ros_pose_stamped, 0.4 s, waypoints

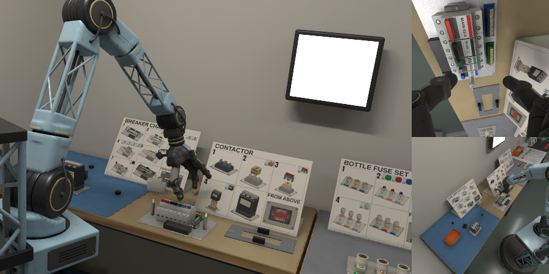R 627 -13 135, 20 -23 -95, 96 22 15, 76, tips 0 -50 176, 30 116 164, 0 49 179, -30 116 164. Base. Camera -426 -976 680, 74 63 -23, 66 -74 11
pose: {position: {x: 0.6267, y: -0.0134, z: 0.1347}, orientation: {x: 0.624, y: 0.766, z: -0.025, w: 0.151}}
gripper: {position: 0.0757}
thumb: {thumb_x: 0.0000, thumb_y: -0.0505, thumb_z: 0.1760}
index: {index_x: 0.0303, index_y: 0.1155, index_z: 0.1638}
middle: {middle_x: 0.0000, middle_y: 0.0485, middle_z: 0.1785}
ring: {ring_x: -0.0303, ring_y: 0.1159, ring_z: 0.1642}
base: {forward: 0.0000, left: 0.0000, turn_left: 0.000}

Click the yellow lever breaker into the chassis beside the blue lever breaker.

pose: {position: {x: 0.6524, y: 0.0583, z: 0.1555}, orientation: {x: 0.744, y: 0.646, z: 0.118, w: 0.124}}
gripper: {position: 0.0834}
thumb: {thumb_x: 0.0000, thumb_y: -0.0544, thumb_z: 0.1761}
index: {index_x: 0.0303, index_y: 0.1240, index_z: 0.1566}
middle: {middle_x: 0.0000, middle_y: 0.0519, middle_z: 0.1783}
ring: {ring_x: -0.0303, ring_y: 0.1238, ring_z: 0.1576}
